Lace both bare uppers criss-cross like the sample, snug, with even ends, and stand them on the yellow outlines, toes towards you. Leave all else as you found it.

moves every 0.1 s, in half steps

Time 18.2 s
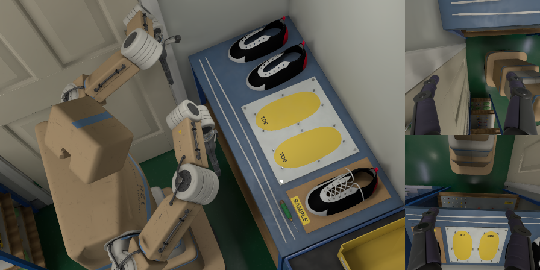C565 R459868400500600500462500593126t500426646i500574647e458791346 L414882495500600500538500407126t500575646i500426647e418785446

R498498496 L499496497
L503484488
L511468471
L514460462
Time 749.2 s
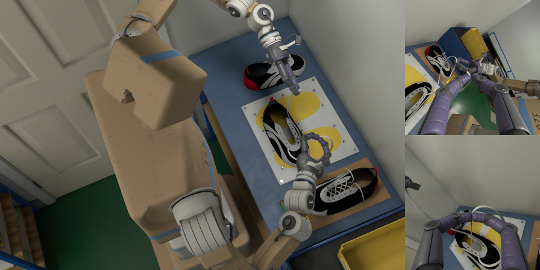C565 R545851404533519593574556462000t500493630i500506631e487849296 L527821428539537416469419450000t500505647i500491648e447777508

hold
hold
hold
hold
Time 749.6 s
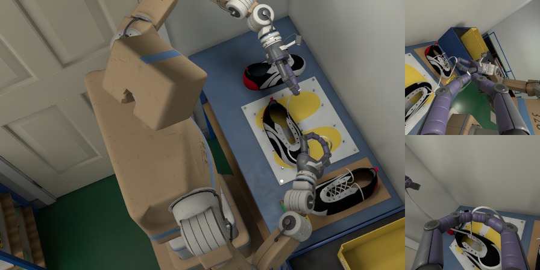C565 R545851404533519593574556462000t500493630i500506631e487849296 L527821428539537416469419450000t500505647i500491648e447777508

hold
hold
hold
hold
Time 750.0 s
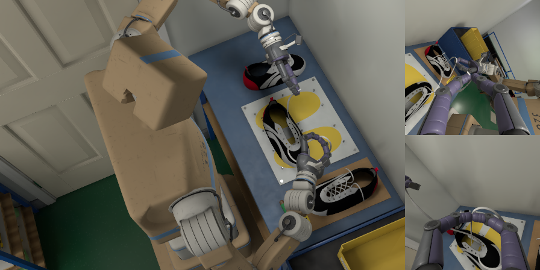C565 R545851404533519593574556462000t500493630i500506631e487849296 L527821428539537416469419450000t500505647i500491648e447777508

hold
hold
hold
hold
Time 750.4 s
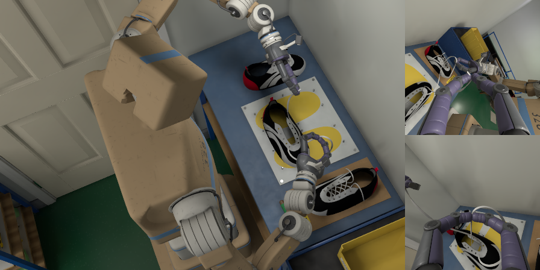C565 R545851404533519593574556462000t500493630i500506631e487849296 L527821428539537416469419450000t500505647i500491648e447777508

hold
hold
hold
L485518479499498497500
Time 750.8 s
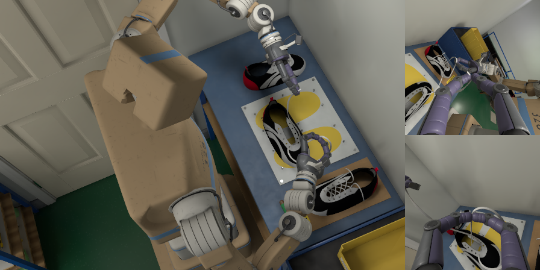C565 R545851404533519593574556462000t500493630i500506631e487849296 L527821428540537416468419450000t500505647i500491648e447777508

L469542458498496496500
L455564440497494493500
L447574430495492492500
L443582425494492494500
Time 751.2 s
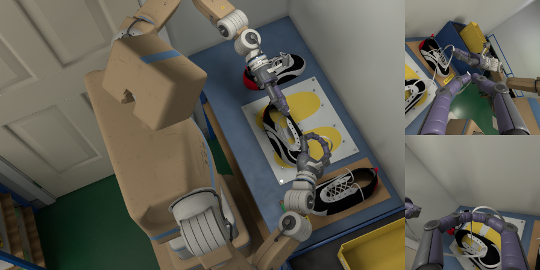C565 R545851404533519593574556462000t500493630i500506631e487849295 L519833417544533417467419451000t500505647i500491648e447786508

L443588425496490500500
L450588432494488506500
L456590438495486511500e513582468
L459590444496482518500e510576464
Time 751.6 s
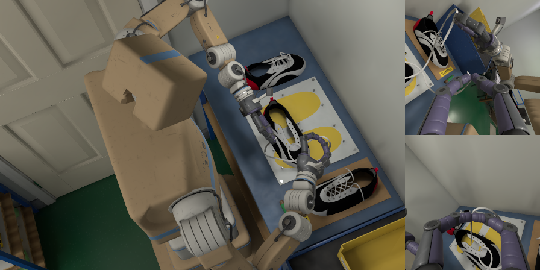C565 R545851404533519593574556462000t500493630i500506631e487849296 L507854402550532420476416451000t500505647i500491648e449804503

L460594450495480523500e506578459
L464596452495478527500
L466600451496478530500
L473592453497478528500
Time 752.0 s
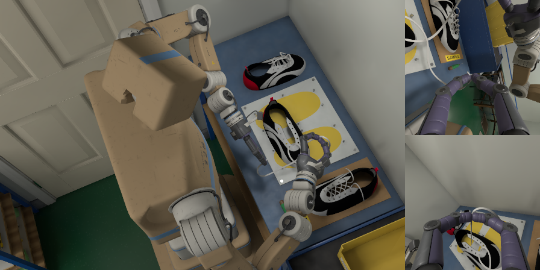C565 R545851404533519593574556462000t500493630i500506631e487849296 L501875392554540426501412452000t500505647i500491648e449820494

L478588451497480528500
L489580449495480527500
L497572447496480526500
L505564447497482524500
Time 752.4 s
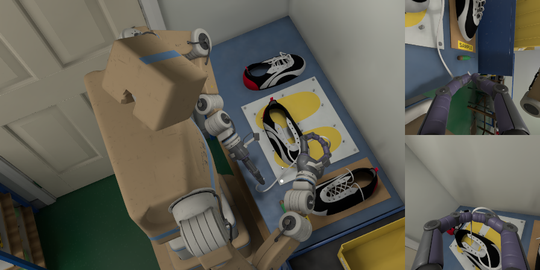C565 R545851403533519593574556462000t500493630i500506631e487849296 L499892382556549433524413457000t500505647i500491648e448833481

L507558446496486521500
L513548447498490515500
L516540447500494507500
L521530447
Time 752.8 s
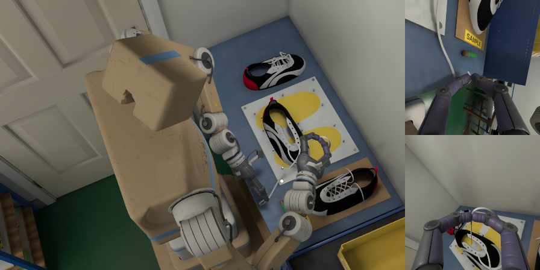C565 R545851403533519593574556462000t500493630i500506631e487849296 L502902371555553435534415460000t500505647i500491648e450840467

L521524447
L519512458
L513506471i500518492
L506500487t500493495i500512494
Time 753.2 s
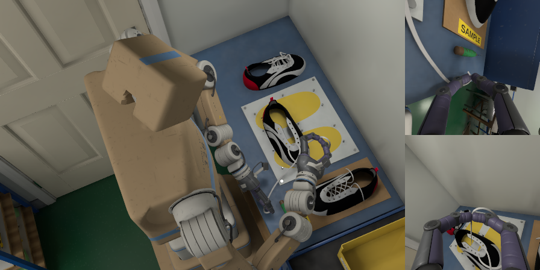C565 R545851403533519593574556462000t500493630i500506631e487849296 L506905363555553436534415459000t500505647i500491648e452842456

L500498496t500505498i500500497
Lt500513499i500491499
Lt500514500i500489500
Lt500511500i500490501
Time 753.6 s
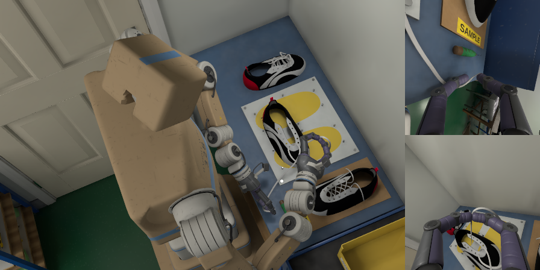C565 R545851403533519593574556462000t500493630i500506631e487849296 L506905362555553436534415459018t500518646i500483646e452842455

Lt500504500i500495500
Li500499500
Lt500499500
hold
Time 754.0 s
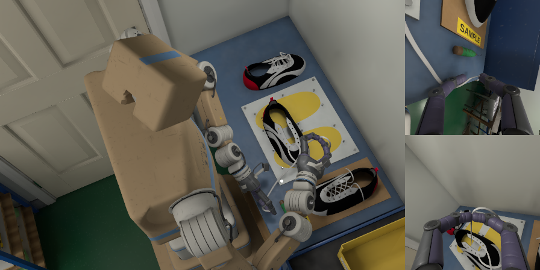C565 R545851403533519593574556462000t500493630i500506631e487849296 L506905362555553436534415459022t500520646i500481647e452842455

L496494502
L491480499
L484464500
L478448510499500502500e510484537
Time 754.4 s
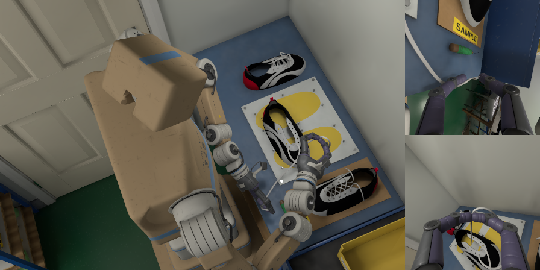C565 R545851403533519593574556462000t500493630i500506631e487849296 L504901362555553436534415459022t500520646i500481647e452841457

L476438528498500503500
L476432558496498510500
L478426582493498515500
L481430592491498518500
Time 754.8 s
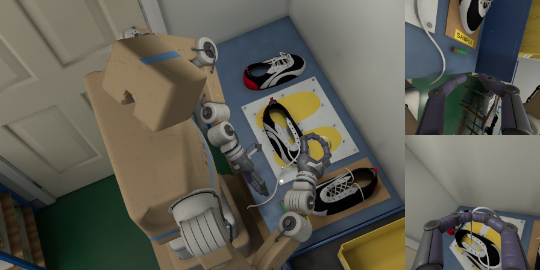C565 R545851403533519593574556463000t500493630i500506631e487849296 L500889373553555436540417461022t500520646i500481647e453835473

L486442580494498517500
L490464550495498511500
hold
L497498501499500502500
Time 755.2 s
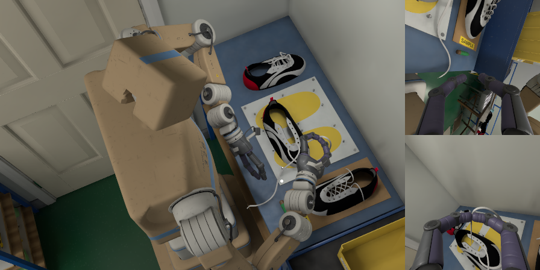C565 R545851404533519593574556462000t500493630i500506631e487849296 L499881384549557434547419465022t500520646i500481647e452828485

L498498499
hold
hold
hold
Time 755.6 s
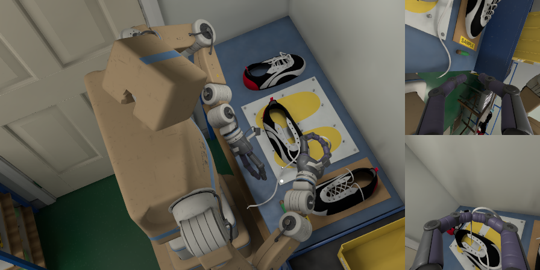C565 R545851403533519593574556462000t500493630i500506631e487849296 L499881384549558434548419465022t500520646i500481647e452827485

L497498501
L496498502
hold
hold
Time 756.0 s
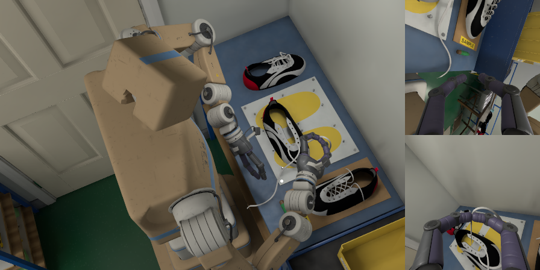C565 R545851403533519593574556462000t500493630i500506631e487849296 L498881384549558434548419465022t500520646i500481647e452827485

hold
hold
R501522510501500498500 L513506543500496516500t500499500i500501500
R504548521 L527512587499492532500
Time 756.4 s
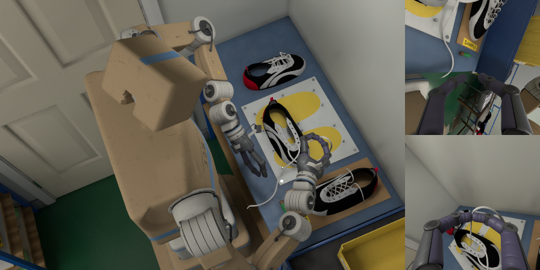C565 R545855405533518593574556463000t500493630i500506631e487849296 L500882389546561435554423466021t500519646i500481647e452826486

R506572532501498498500 L536512613500486542500
R507580535500498496500 L533512614501482548500
R506584532 L533512611504474551500e522436525
R502576527499500497500 L531512603505468553500e526444511
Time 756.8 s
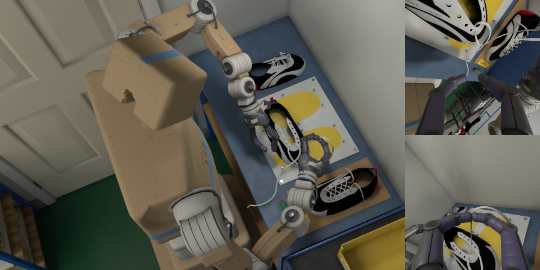C565 R547869411532517593576554464000t500493630i500506631e486851304 L507885410534573441577442473020t500519646i500482646e454813495

R497562520 L527510587505468545500
R497546512 L520506566503474537500
R497526505 L510502537502486520500
R497508501
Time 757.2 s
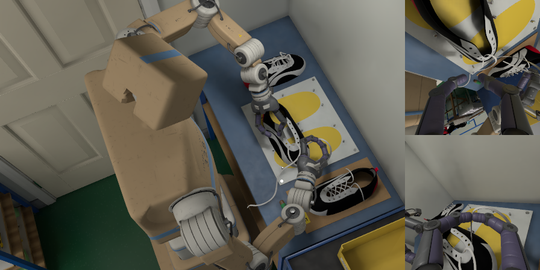C565 R547880414532517593576554464000t500493630i500506631e487851309 L511888425524582448593465488020t500519646i500482646e457807495

L498498499502500501500
hold
R498498499
hold
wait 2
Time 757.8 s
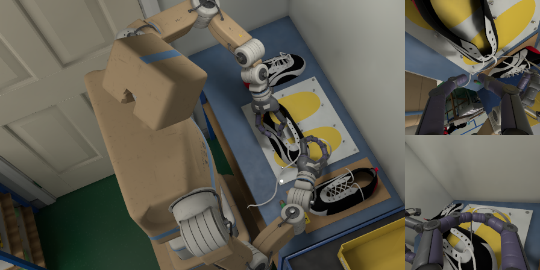C565 R547880414532518593576554464000t500493630i500506631e487851310 L511888424524582448593466488020t500519646i500482646e458807495

hold
hold
R497496498
L498498496
hold
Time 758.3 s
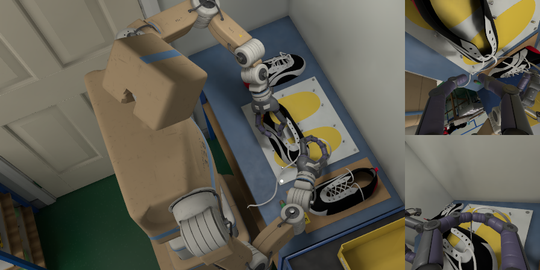C565 R547880414532518593576554464000t500493630i500506631e487851309 L511888424524582448593465488020t500519646i500482646e458807495

hold
hold
R493510507503508507500
R490520517505518510500
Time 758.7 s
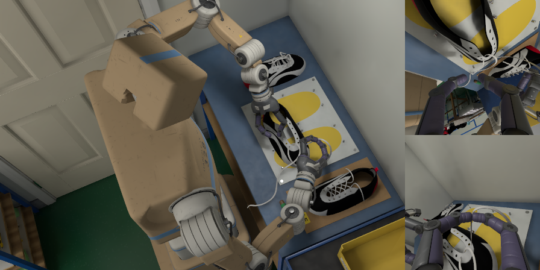C565 R546881415533517593574555463000t500493630i500506631e486852310 L511888424524582448593465488020t500519646i500482646e458807495

R487524520506520513500
R490520517504518512500
R493512507503512507500
hold
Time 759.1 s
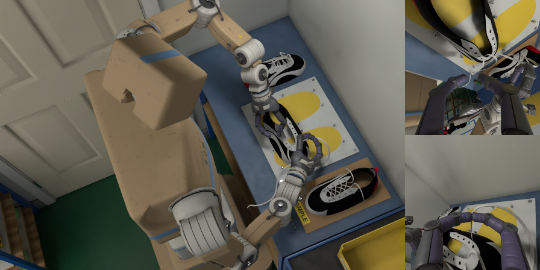C565 R545885418543517589565562457000t500493630i500506631e479853316 L511888424524582448593465488020t500519646i500482646e458807495

hold
hold
R498498499
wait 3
R497498498
